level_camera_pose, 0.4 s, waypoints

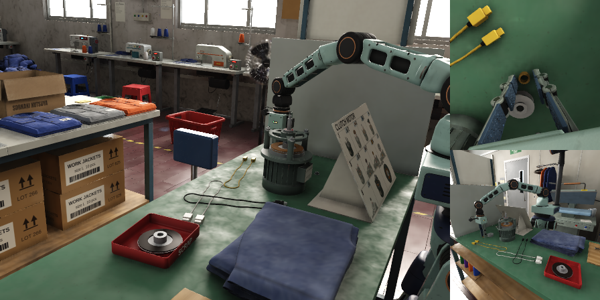R 228 494 1467, 0 100 0, 52 0 85, 34. Base. Camera 520, 1 31 95, 100 -5 0
R557624617500600500552500585034 B500500500

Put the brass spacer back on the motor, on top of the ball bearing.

R557624617500600500552500585001
